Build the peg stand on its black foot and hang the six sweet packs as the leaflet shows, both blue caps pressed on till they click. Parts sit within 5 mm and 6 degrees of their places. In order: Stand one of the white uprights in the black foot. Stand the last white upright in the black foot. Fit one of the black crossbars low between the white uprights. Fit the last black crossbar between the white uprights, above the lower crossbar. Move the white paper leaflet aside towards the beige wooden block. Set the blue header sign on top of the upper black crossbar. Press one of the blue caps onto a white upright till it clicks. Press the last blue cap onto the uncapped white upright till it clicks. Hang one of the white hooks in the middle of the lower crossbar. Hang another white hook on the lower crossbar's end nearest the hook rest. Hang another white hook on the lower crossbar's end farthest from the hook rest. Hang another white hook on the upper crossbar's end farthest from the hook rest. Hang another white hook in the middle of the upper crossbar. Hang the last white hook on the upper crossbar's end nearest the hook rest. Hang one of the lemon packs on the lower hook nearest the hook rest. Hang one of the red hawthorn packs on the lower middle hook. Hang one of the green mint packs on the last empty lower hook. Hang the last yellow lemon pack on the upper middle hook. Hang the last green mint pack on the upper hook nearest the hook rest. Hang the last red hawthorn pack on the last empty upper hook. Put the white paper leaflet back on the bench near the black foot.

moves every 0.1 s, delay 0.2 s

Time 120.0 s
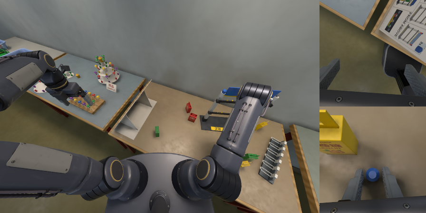C555 R619706284512588455403500475032e593579320 L399610332500600500600500500110e421534259 E500554

hold
hold
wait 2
R500496499
R501491499
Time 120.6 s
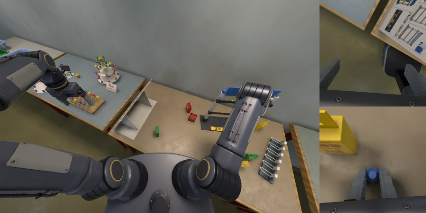C555 R619706284512588455403500475021e593579320 L399610333500600500600500500110e421534259 E500554

R501482500
R504474502500498500500
R512465506501495500500
R522458510501493501500
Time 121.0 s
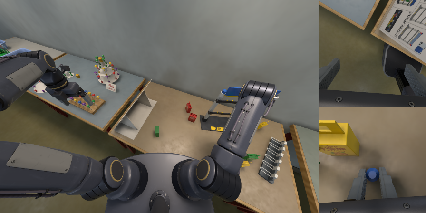C555 R619701284512588455403500474021e593575318 L399610332500600500600500500110e421534259 E500554

R530453516501490501500
R534451518501489501500e500465464
R536450519501488501500
R537450519501488501500
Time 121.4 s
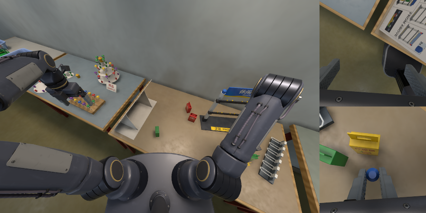C555 R629684289517589458407500463021e591561308 L399610332500600500600500500110e421534259 E500554

R536450519501488501500
R536449520502487501500
R536450520502487501500
R535451521501487500500
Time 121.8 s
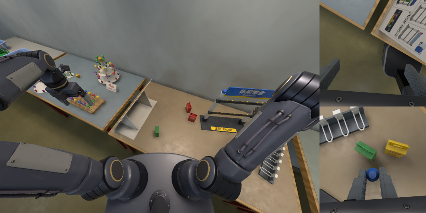C555 R644662297522590463415499448021e591549294 L399610333500600500600500500110e421534259 E500554

R533452523501487500500
R531452525501485500500
R529452529501483500500
R527453533500482499500
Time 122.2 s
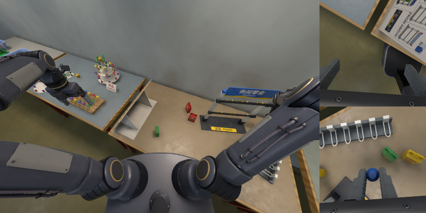C555 R658642307528591469426500432021e590545286 L399610333500600500600500500110e421534259 E500554

R524454538500480499500
R521456541500479498500
R519455544500477498500
R517458545499477498500
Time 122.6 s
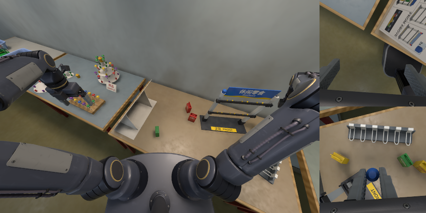C555 R669623321535591478447500415021e591545286 L399610333500600500600500500110e421534259 E500554

R514465546499478497500
R509478545499480497500
R502495543500484498500
R496509537500489498500
